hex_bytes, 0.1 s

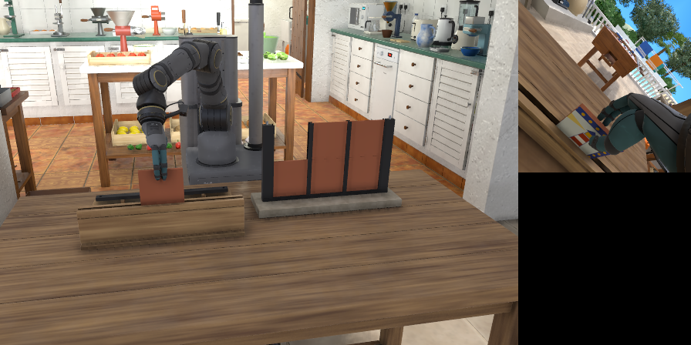R -222 392 1017, 1 100 -5, 19 -5 -98, 26, tips 12 20 104, 20 59 106, 5 58 105. Base. Camera 1339, 0 36 93, 100 -1 0

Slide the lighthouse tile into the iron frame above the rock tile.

8038028067FF80C7FFAA4800800800800800800800800800800800800
